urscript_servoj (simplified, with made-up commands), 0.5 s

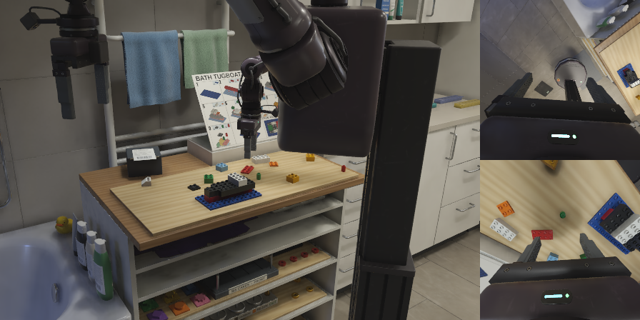R joints 80 101 -104 108 -66 -5 -83, 295 -502 109, 0 1 -100, 4 100 1, 78. L joints 150 32 -135 102 -75 45 147, 470 208 424, 0 0 -100, 0 -100 0, 110. Torso joints 846. Base. Camera 29 937 618, 19 -92 -35, -98 -21 1
right: servoj([1.3992, 1.7632, -1.8207, 1.8794, -1.1606, -0.0878, -1.4410])
right: rq_move(73)
left: servoj([2.6121, 0.5610, -2.3507, 1.7873, -1.3051, 0.7849, 2.5572])
left: rq_move(0)
set_torso([0.846])
set_base([0.000, 0.000, 0.0000])

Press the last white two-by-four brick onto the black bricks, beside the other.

right: servoj([1.3733, 1.7578, -1.8248, 1.6700, -1.1185, -0.0041, -1.2461])
set_base([0.000, 0.000, 0.0002])
